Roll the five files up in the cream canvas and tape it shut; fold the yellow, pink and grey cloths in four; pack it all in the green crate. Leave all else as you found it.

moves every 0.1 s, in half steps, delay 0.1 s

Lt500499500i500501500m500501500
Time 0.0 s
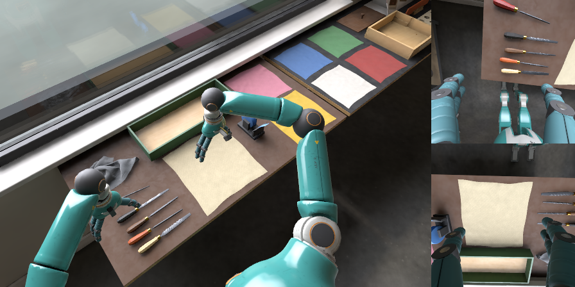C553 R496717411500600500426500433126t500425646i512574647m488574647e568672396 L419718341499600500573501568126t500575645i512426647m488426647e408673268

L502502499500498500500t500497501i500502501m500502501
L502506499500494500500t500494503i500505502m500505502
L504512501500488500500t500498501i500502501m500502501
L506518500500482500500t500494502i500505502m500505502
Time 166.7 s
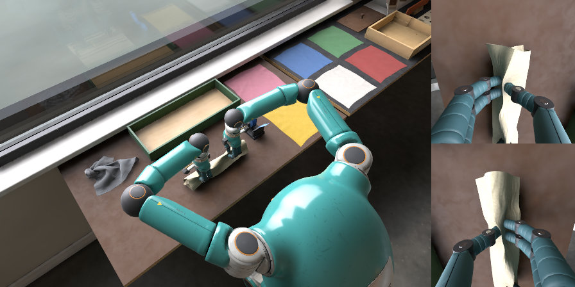C553 R512763436498600504561504421001t500491644i512509646m488509646e584696457 L481763409497600504439495579002t500509643i512490646m488490646e442691344

R492496509491500492500 L491496511492500494500
R494496506494500496500 L492498509494500496500
hold
R501500502498500501500
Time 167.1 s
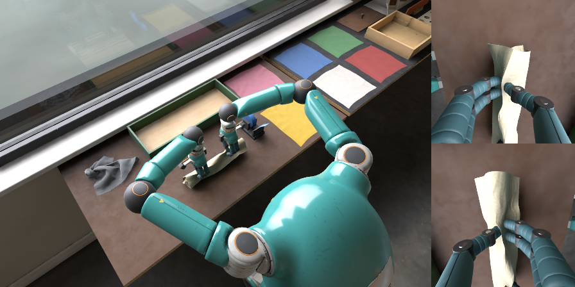C553 R511762438503600497561496421001t500491644i512509646m488509646e581696457 L479762411503600497439504579002t500509643i512490646m488490646e443692347

R500500500
hold
hold
hold
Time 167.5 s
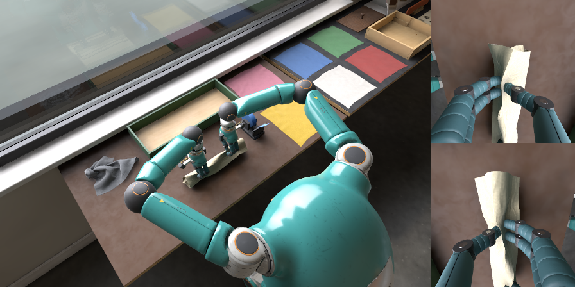C553 R510762438503600496561495421001t500491644i512509646m488509646e581696457 L479762411503600497439505579002t500509643i512490646m488490646e443692347

hold
R499500503499500498500 L497498505497500499500
R496500506497500497500 L494498508497500497500
R494498508494500496500 L493500511494500496500
R492498509494500494500 L491500511494500496500
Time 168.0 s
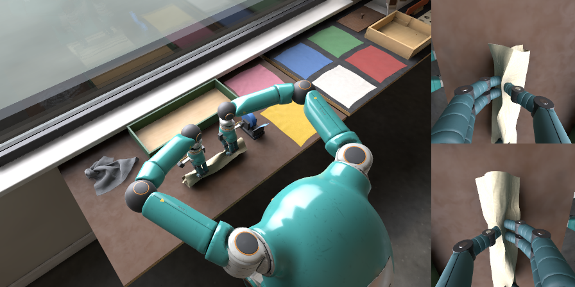C553 R510762439504600494561493421001t500491644i512509646m488509646e580696456 L478762412505600495439507579002t500509643i512490646m488490646e444693347

R491500511492500494500 L490500514494500494500
R491500511492500494500 L488500514492500494500
R491500511492500494500 L490500514492500494500
R490498514494500494500 L488500514492500494500
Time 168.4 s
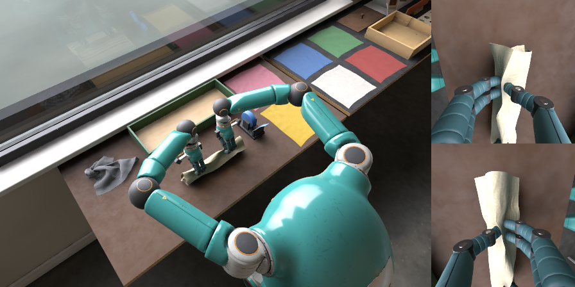C553 R508762441509599488560485421001t500491644i512509646m488509646e577698455 L476762415509599489440514579002t500509643i512490646m488490646e445694351

R490500514494500494500 L488500514492500494500
R490500514492500494500 L488500514492500494500
R490500514492500494500 L490502514492500494500
R490500514492500494500 L488502514492500494500
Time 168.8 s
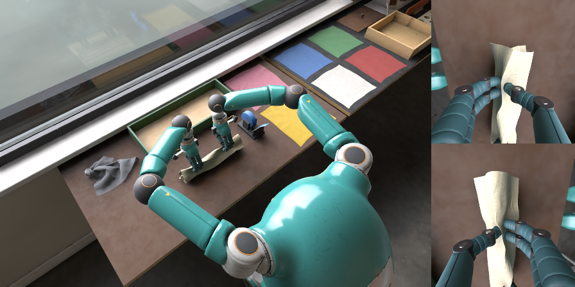C553 R506763444514597482559477423001t500491644i512509646m488509646e573699453 L474762418514597482441522577002t500509643i512490646m488490646e448696355

R489502512491500492500 L488502516492500494500
R490504514491500492500 L487504517492500494500
R488504514492500494500 L488506514491500492500
R490504514492500494500 L490506514491500492500
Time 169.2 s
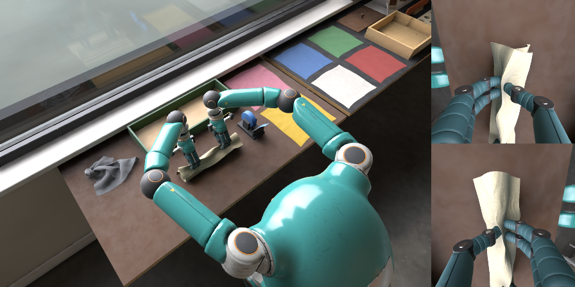C553 R504763447519595475558469424001t500491644i512509646m488509646e567701450 L471763421519595476442531576002t500509643i512490646m488490646e451698360

R490506514494500494500 L488506514492500494500
R490508514494498494500 L488506514492500494500
R489508512494498494500 L490508514492500496500
R491508511494500494500 L489510512494500496500
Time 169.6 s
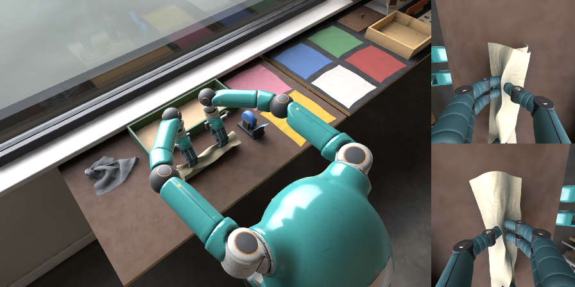C553 R502764450523592470556462427001t500491644i512509646m488509646e560704446 L469764424524592470444539573002t500509643i512490646m488490646e457701366

R493510511494500494500 L491510511494500496500
R492510509494500496500 L490512509494500496500
R494510508497500497500 L492512509495502497500
R496510506497500497500 L494512506
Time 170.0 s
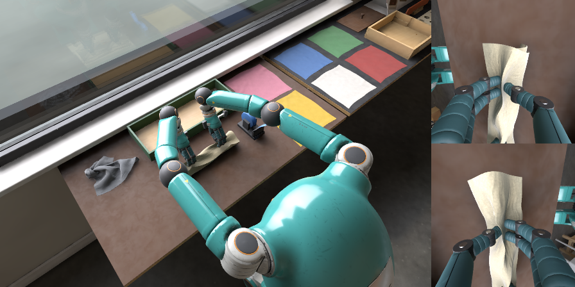C553 R500766451527590465555456429001t500491644i512509646m488509646e551706438 L468765426528590465446544571002t500509643i512489646m488489646e463704372

Rm500490496 L497512503498500501500i500511496
hold
hold
R499506503
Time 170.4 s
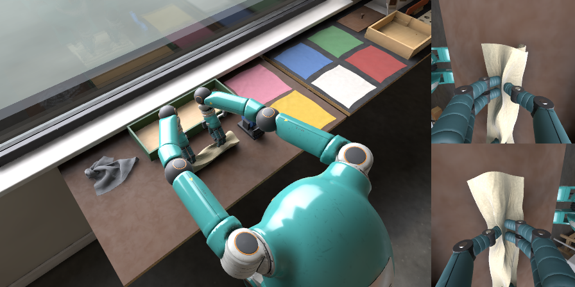C553 R500766452528589464554454429001t500491644i512509646m488509646e546708433 L467765427528589464446546571002t500509643i512489646m488489646e467706375

hold
hold
R499504503 L498506501
R499502503 L498504501
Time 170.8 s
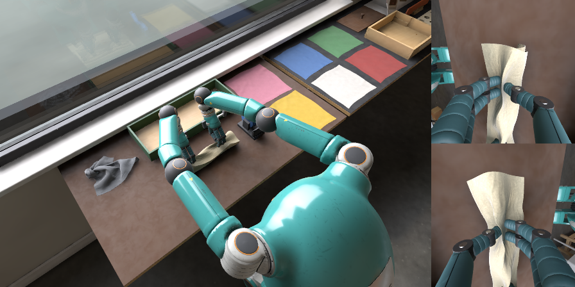C553 R500766452528589464554454429001t500491644i512509646m488509646e546708433 L467765427528589464446546571002t500509643i512489646m488489646e467706375

R500500500 L498500501
R502496499 L500496500
R502496499 L501496497
R501498497 L501498497
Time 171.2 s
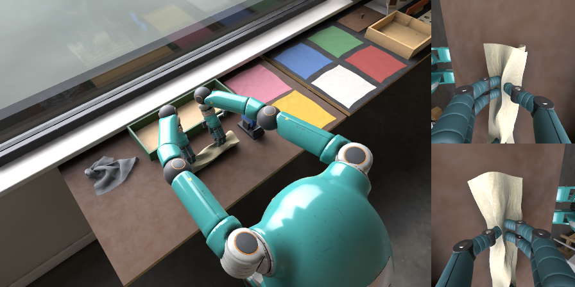C553 R500765452528589464554454429001t500491644i512509646m488509646e548707434 L467764426528589464446546571002t500509643i512490646m488489646e466705375

R504500494 L503498495
R506500492497500499500 L506500492499500498500
R509500489 L511500488
R512500484497500499500 L512502484497500499500
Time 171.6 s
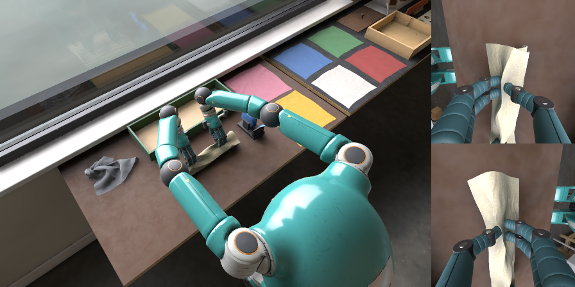C553 R501765450528589463554454430001t500491644i512509646m488509646e550707437 L468764425528589464446546571002t500509643i512490646m488489646e464704373

R517500482497500499500 L515500481497500497500
R519500479 L518500477
R519500475497500499500 L519500473497500499500
R521500472497500497500 L522500472
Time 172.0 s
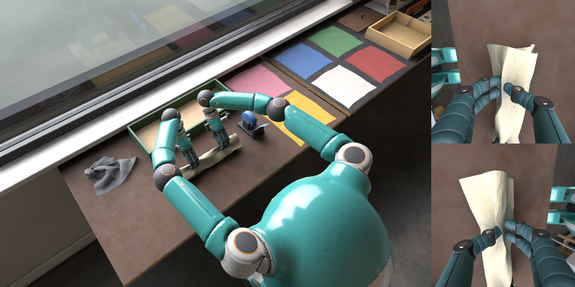C553 R505765446529588463554453430001t500491644i512509646m488509646e557706444 L472764420529588462447548570002t500509643i512490646m488489646e459704369

R522500472 L522500472497500499500
R521500474497500499500 L521500472497500497500
R518500477 L518500477
R513500483 L513500483
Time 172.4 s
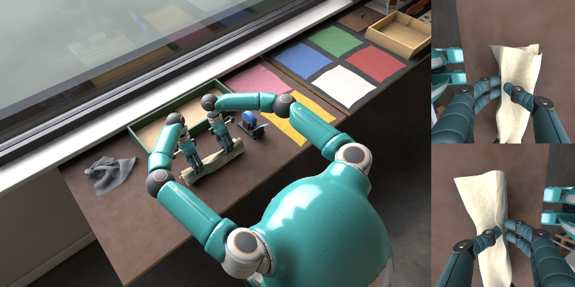C553 R509765440530587461553451431001t500491644i512509646m488509646e564706448 L476764414530587461447549569002t500509643i512490646m488489646e454703363

R508500491 L507500489
hold
R500500500497500499500 L500500500
hold
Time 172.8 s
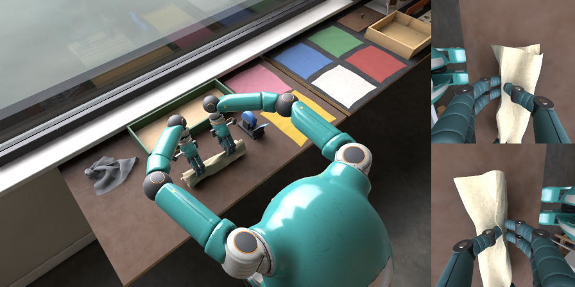C553 R511765438530587461553451431001t500491644i512509646m488509646e566706450 L478764413530587461447549569002t500509643i512490646m488489646e452703361

R500500500500500500500
hold
hold
hold
R501500497 L501500497 B501500500
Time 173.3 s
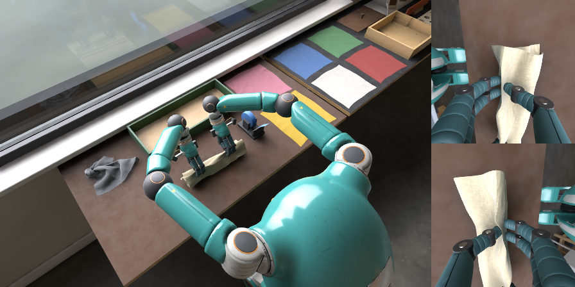C553 R511765438530587460553450431001t500491644i512509646m488509646e566707450 L478764413530587461447549569002t500509643i512490646m488489646e452703361

R504500494 L504500494 B503500500
R508500491 L506500492 B505500500
R509500489 L509500489 B507500500
R510500486 L512500486 B509500500
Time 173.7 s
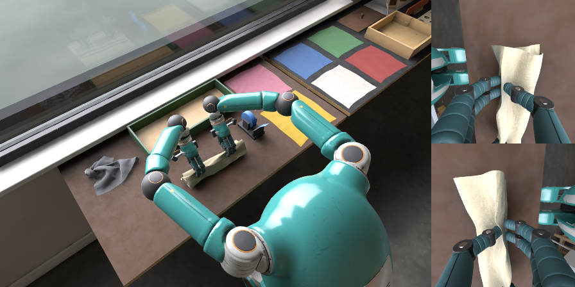C553 R511765438530587461553450431001t500491644i512509646m488509646e567706451 L478764413530587461447549569002t500509643i512490646m488489646e451703361

R513500483 L513500483 B511500500
R515500482 L515500481e489492487 B513500500
R517500480 L517498480499500498500e489490487 B514500500
R518500477 L517498480 B514500500
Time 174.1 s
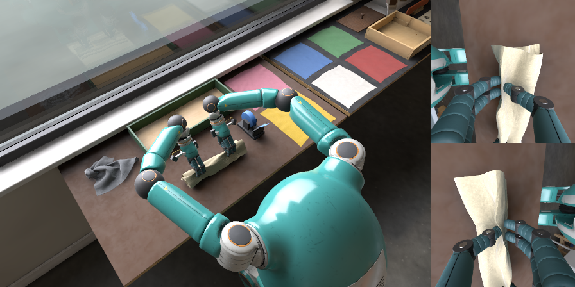C553 R511765438530587461553450431001t500491644i512509646m488509646e567706457 L478764413530587461448549569002t500509643i512490646m488489646e446702362

R517500476 L517500476 B515500499
R520498477 L519500475 B515500499
R520500477 L520500477 B515500500
R520500477 L520498477 B515500500
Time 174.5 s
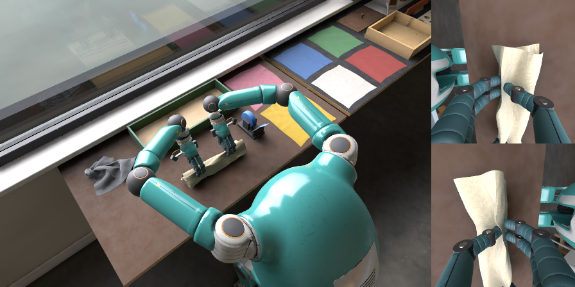C553 R511765438530587461553450431001t500491644i512509646m488509646e567707464 L478764413530587461448549570002t500509643i512490646m488489646e439701364

R518500477 L517498476 B515500500
R516500478 L516500478 B514500500
R515500481 L515500481 B513500500
R515498482e512492505 L515498481 B512500500
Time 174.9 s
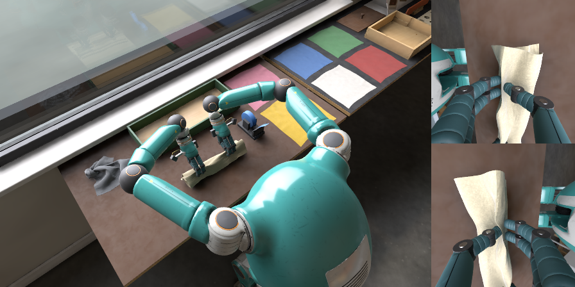C553 R511765438530587461553450431001t500491644i512509646m488509646e567707471 L478764413530587461448549570002t500509643i512490646m488489646e433701366

R513500483 L513500483 B510500500
R510500486 L510500486 B508500500
R507500489 L507500489 B507500500
R504498494 L506498494 B505500500
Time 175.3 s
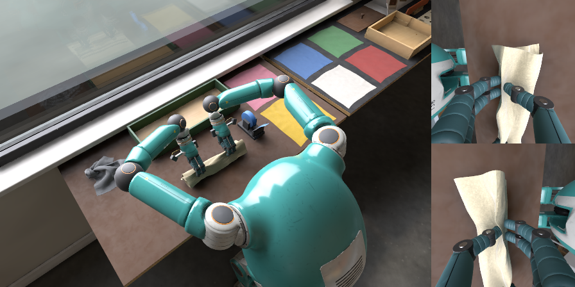C553 R511765438530587461553450431001t500491644i512509646m488509646e566706475 L478764413530587461448549570002t500509643i512490646m488489646e430700368

R503500497
hold
hold
L499500498
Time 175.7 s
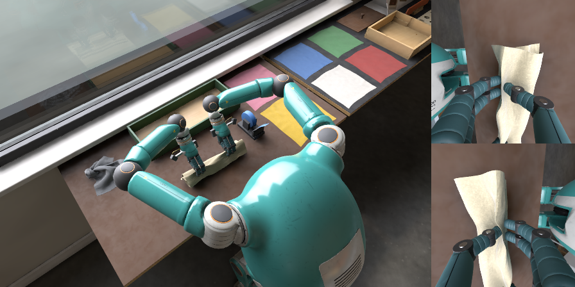C553 R511765438530587461553450431001t500491644i512509646m488509646e565706476 L478764413530587461448549570002t500509643i512490646m488489646e429700369

hold
L500500500
hold
hold
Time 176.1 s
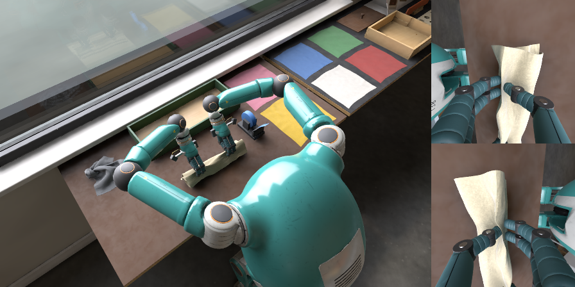C553 R511765438530587461553450431001t500491644i512509646m488509646e565706476 L478764413530587461448549570002t500509643i512490646m488489646e429700368

R497500503 L499500503
R496498506 L496498506
R494498508497500499500 L492498509497500499500
R491498511 L491498511
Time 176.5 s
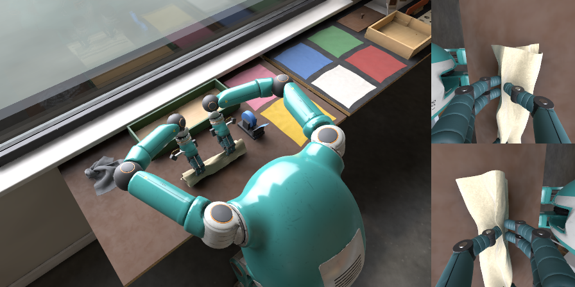C553 R510765439530587460553450431001t500491644i512509646m488509646e565706476 L477764414530587461448550569002t500509643i512490646m488489646e429700369

R489500512497500499500 L489500512497500499500
R489500512497500497500 L489500512497500499500
R489500512 L489502512497500497500
R490500514497500499500 L490502514495500497500
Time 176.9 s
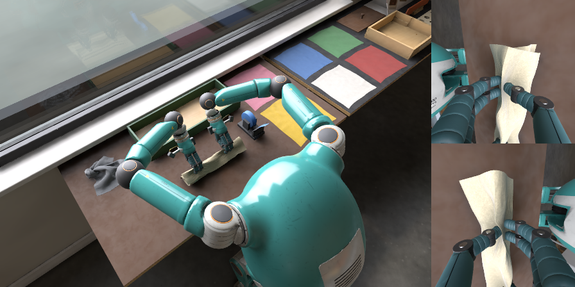C553 R508765442532585458552447432001t500491644i512509646m488509646e563706475 L475764417532585459449552568002t500509643i512490646m488489646e430701371

R490502514497500497500 L490502514495500497500
R490504514494500496500 L490502514494500496500
R490504514494500496500 L488504514494500496500
R490504514494500496500 L488506514494500496500
